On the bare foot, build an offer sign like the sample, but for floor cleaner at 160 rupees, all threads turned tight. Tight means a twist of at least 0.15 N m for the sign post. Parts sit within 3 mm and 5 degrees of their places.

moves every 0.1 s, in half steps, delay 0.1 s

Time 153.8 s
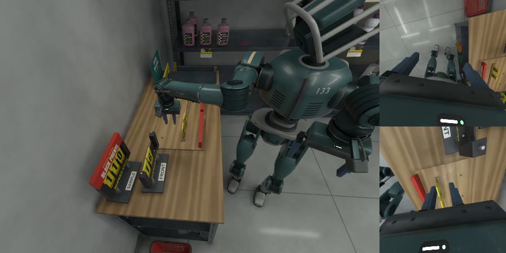C550 R469663395500600499400500507031e530590355 L580613307499600500413499549110e654570303

R543554575
R536564562
R523564536
R507552513
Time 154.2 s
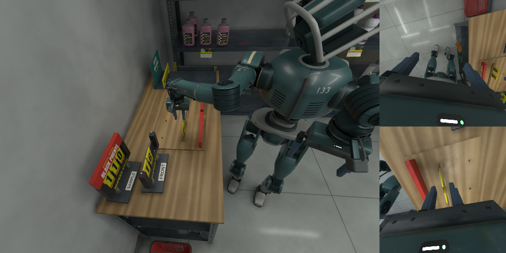C550 R478674410500600499400500508031e523593357 L580613307499600500413500549110e654570303

R500530502
R500512500
hold
hold
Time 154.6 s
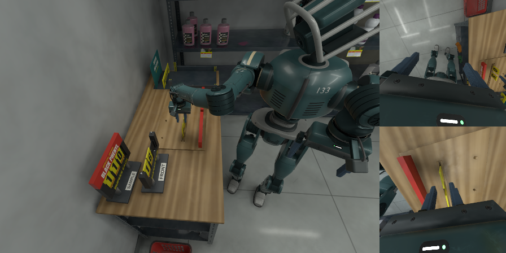C550 R479682412500600499400500508031e520597357 L580613307499600500413500549110e654570303

hold
R500526496500500500495
R503554494
R502562496500502500500
R502554498
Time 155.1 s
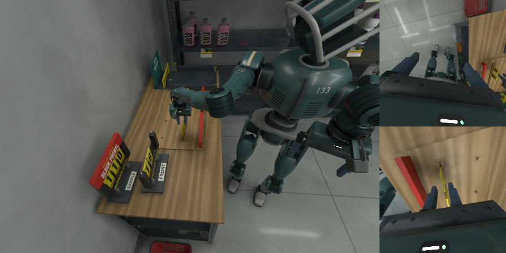C550 R480687412500600500400500508026e519600357 L580613307499600500413499549110e654570303

R500542500
R500532500
R500520500
R500508500
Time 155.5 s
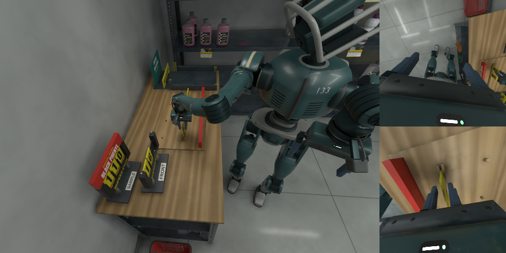C550 R480697411500600499400500509026e517606357 L580613307499600500413499549110e654570303

hold
R500500500500500500474
hold
hold
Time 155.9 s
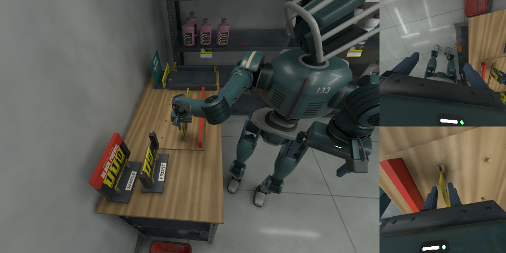C550 R480698411500600499400500509025e517607357 L580613307499600500413499549110e654570303

hold
hold
hold
hold
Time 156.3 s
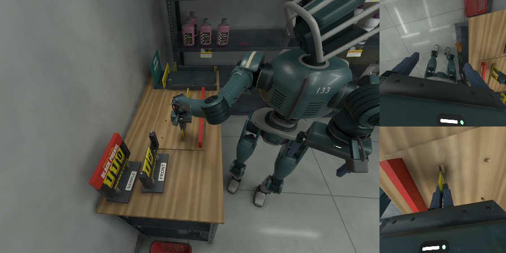C550 R480698411500600499400500509004e517607357 L580613307499600500413500549110e654570303

hold
R502470500
R500440498
R495416491
R488406483
R477404472
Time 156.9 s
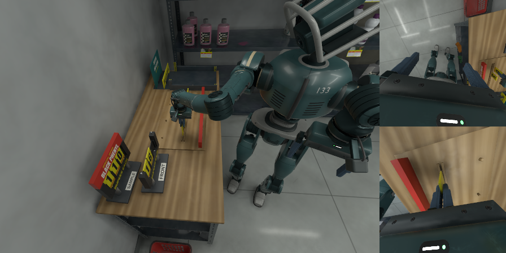C550 R479687411500600499400500509004e520600356 L580613307499600500413500549110e654570303

R470408461500498498500
R462416452e528458501
R457422446500498500500
R453426443
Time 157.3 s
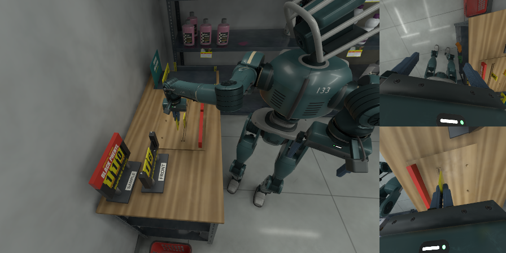C550 R473668403500600500400500508004e527590356 L580613307500600500413500549110e654570303

R452430439
R448436435498498500500
R446440432
R444446430500498500500
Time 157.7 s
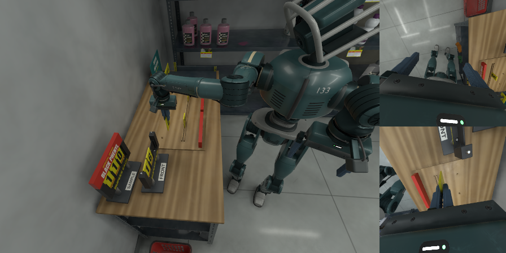C550 R463652390500600500400500507004e529586356 L580613307499600500413500549110e654570303

R445450428
R441460424498498502500
R443474428
R457516448
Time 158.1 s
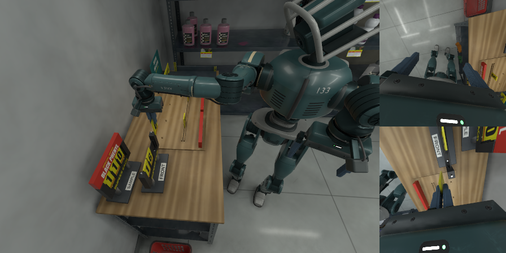C550 R451641375500600500400500506004e524586359 L580613307499600500413499549110e654570303

R475556469
R489568485e486526497
R496554496500500500500
R500532500
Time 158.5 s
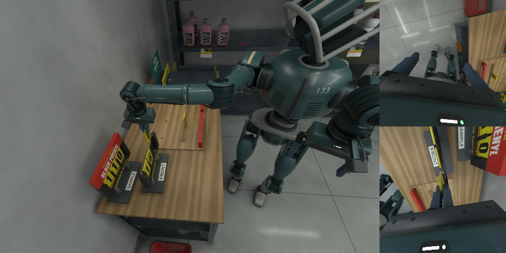C550 R445649367500600500400500505004e519591359 L580613306499600500413500549110e654570303

R500514500
hold
hold
hold
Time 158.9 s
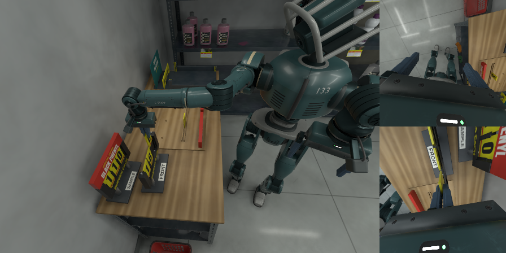C550 R445654367500600500400500506004e519593359 L580613307499600500413500549110e654570303

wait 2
R500502502
R502506502
R502510502
R500510500
R500510500
